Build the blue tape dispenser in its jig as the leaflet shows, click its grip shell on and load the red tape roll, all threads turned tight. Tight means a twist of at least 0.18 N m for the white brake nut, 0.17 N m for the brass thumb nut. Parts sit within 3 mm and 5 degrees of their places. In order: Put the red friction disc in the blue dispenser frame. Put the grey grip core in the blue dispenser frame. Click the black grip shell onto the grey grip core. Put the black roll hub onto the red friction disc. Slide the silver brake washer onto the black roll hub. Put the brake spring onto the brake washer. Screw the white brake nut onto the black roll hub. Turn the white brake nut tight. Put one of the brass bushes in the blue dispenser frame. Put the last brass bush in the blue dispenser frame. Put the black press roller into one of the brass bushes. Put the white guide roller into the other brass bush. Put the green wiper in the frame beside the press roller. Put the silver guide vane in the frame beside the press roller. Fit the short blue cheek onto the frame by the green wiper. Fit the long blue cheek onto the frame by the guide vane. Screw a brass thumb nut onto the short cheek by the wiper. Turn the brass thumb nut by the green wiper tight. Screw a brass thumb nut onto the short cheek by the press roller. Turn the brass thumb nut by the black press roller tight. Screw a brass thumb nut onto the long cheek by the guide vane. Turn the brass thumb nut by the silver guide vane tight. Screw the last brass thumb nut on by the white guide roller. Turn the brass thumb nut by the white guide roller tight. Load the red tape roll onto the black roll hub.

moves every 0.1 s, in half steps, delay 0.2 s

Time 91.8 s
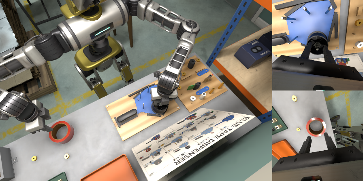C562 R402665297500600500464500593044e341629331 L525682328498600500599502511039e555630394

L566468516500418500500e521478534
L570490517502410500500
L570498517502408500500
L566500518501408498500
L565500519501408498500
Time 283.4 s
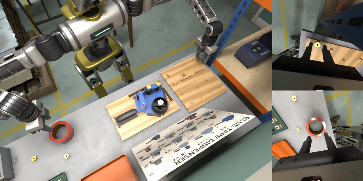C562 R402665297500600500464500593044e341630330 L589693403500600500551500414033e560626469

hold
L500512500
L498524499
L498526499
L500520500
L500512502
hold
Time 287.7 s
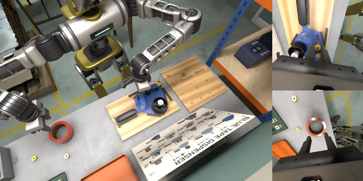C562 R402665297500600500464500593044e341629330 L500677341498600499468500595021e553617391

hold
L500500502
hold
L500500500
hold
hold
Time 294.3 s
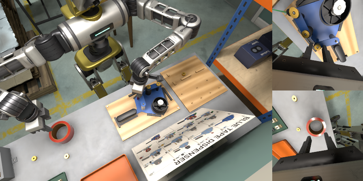C562 R402665297500600500464500593044e341629330 L500681341499600499483499401032e553622390

L500500500502386500500
L500500500502386500500
L500500500500384500500e500494502
L500500500500384500500
L500498500502386501500
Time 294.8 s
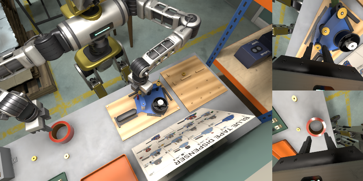C562 R402665297500600500464500593044e341630331 L500681341499600499586500450032e553621390

L500498500502386501500
L500500500502384501500
L500500500500384500500e500494500
L500500500500386500500
L500500500500386500500e500494500
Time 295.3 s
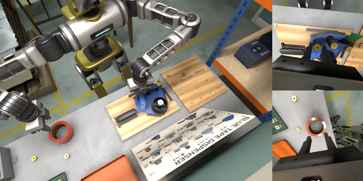C562 R402665297500600500464500593044e341630330 L500681341499600500584501555032e553621390

L500502500502384501500
L500500500502384501500e498492499
L500500500502386501500
L500498500500394500500
L500498500500434500500
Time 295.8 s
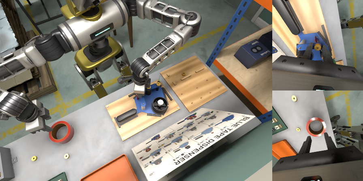C562 R402665297500600500464500593044e341630330 L500681341499600500489500599032e553619390

L500500500500478500500
hold
L500500500500500500500
hold
L500500500500508500483
L500500500500550500500
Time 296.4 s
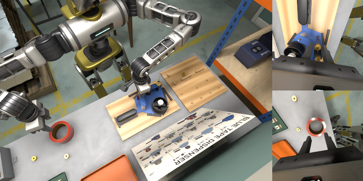C562 R402665297500600500464500593044e341630330 L500681341499600500461500592032e553619390

L500500500500592500500e500498500
L500500500498612499500
L500500500498616499500
L500500500500616500500
L500500500500614500500e500500500
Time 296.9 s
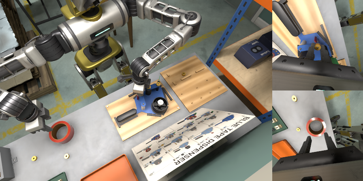C562 R402665297500600500464500593044e341630330 L500681341499600499540501592021e553620390

L500500500500614500500
L500500500498616499500
L500500500498616499500
L500500500500614498500e497500497
L500500500500614500500
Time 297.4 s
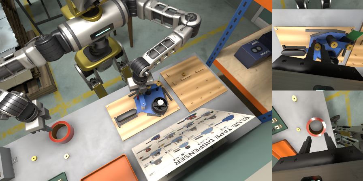C562 R402665297500600500464500593044e341630330 L500681341499600499600501506021e553621390

L500500498498616500500
L500500498498616499500e497498497
L500500500498616499500
L500500500498614500500
L498500500500614500500
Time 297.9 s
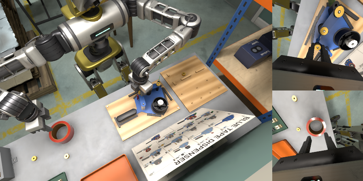C562 R402665297500600500464500593044e341630330 L500681341499600500560500420021e553621390

L498500500500616498500e497498497
L498500500498616500500
L498500500498616500500
L498500500500616500500e497500497
L498500500500614500500
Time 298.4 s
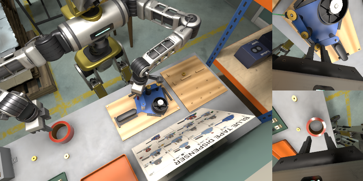C562 R402665297500600500464500593044e341630330 L500681341499600499446499416021e553623390

L500500500498614500500
L500500500498616500500e500502500
L500502500498616499500
L500502500498616499500
L500500500500606500500
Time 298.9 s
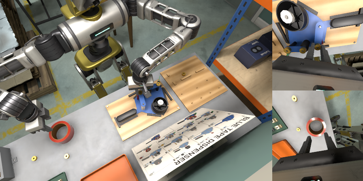C562 R402665297500600500464500593044e341629331 L500681341499600499401499511020e553623390

L500500500500566500500
Le500496500
L500500500500504500500
hold
hold
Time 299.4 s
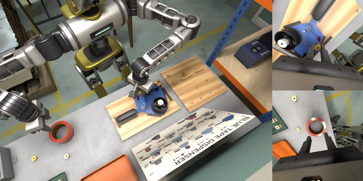C562 R402665297500600500464500593044e341629331 L500681341499600500419499559020e553623390

L500500500500450500512
L500500500502402500500e500498500
L500500500502386500500
L500500500502384500500e500496500
L500500500500384500500
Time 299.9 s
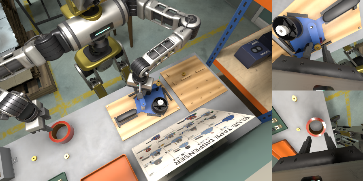C562 R402665297500600500464500593044e341629331 L500681341499600500400499504032e553623390

L500500500500384500500
L500500500502386501500e500498500
L500500500502386501500
L500500500500384500500
L500502500502384500500e500496500
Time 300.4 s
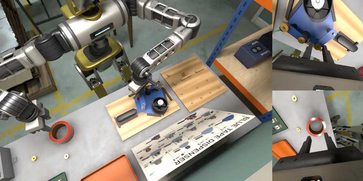C562 R402665297500600500464500593044e341629331 L500681341498600500452499413032e553622390

L500500500502384500500
L500500500502386500500
L500500500500386502500e498496499
L500500500500384502500
L500500500502384500500
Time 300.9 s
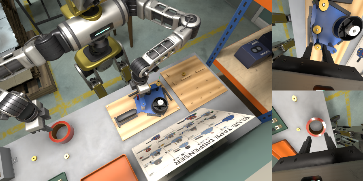C562 R402665297500600500464500593044e341629331 L499682341499600500547500412032e553622390

L500500500502386500500e497496497
L500500500502386501500
L500500500500384502500
L500500500500384500500e498494499
L500500500502386500500
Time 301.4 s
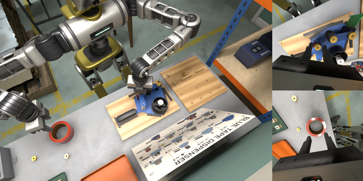C562 R402665297500600500464500593044e341629331 L500682341499600499599501514032e553621390

L500498500502386501500
L500500500500384502500
L500500500500384500500e500494500
L500500500502384500500
L500500500502384501500
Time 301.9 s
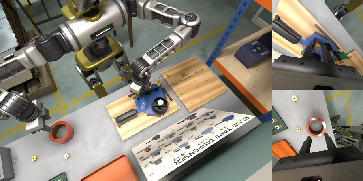C562 R402665297500600500464500593044e341630330 L500682341499600500543501590032e553621390

L500502500500394502500e500492502
L500500500500434500500
hold
hold
hold
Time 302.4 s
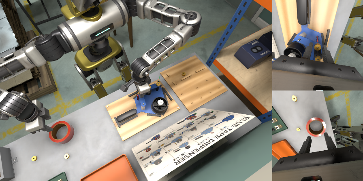C562 R402665297500600500464500593044e341630330 L500681341499600500460500592032e553619390

L500500500500550500483
L500500500498598500500
L500500500498614500500
L500500500498614499500
L500500500498614499500e500498500
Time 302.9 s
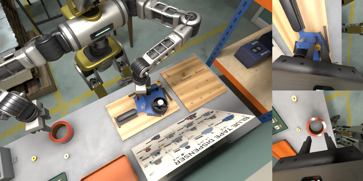C562 R402665297500600500464500593044e341630330 L500681341498600500518501598021e553620390

L500500500500616500494
L500500500500616500500
L500500500500616498500
L500500500498616499500e500500500
L500500500498614500500
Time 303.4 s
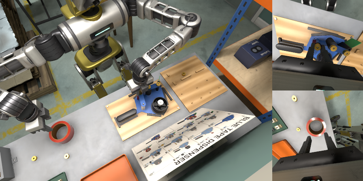C562 R402665297500600500464500593044e341629331 L500682341499600500596501528021e553621390

L500500500500614500500
L500500498500616498500e497498497
L500500498498616499500
L500500500498616500500
L500500500498616500500
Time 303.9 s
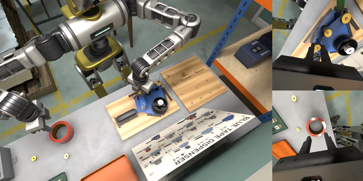C562 R402665297500600500464500593044e341630330 L500682341499600500568500427021e553622390

L498500500498614500500e500500500
L498500500500614498500
L498500500500616498500
L498500500500616500500e500500500
L498502500500616500500
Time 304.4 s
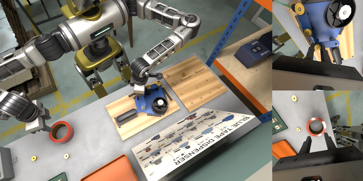C562 R402665297500600500464500593044e341629330 L500682341499600499465499406021e553622390

L498502500500616500500
L500500500500614500500e500500500
L500500500498614500500
L500502500498616500500
L500502500500616500500e500498500
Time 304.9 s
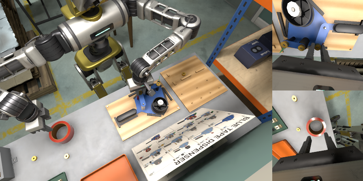C562 R402665297500600500464500593044e341630330 L500682341499600499401499488021e553623390

L500502500500608500500
L500502500500566500500
L500500500500522500500
hold
hold
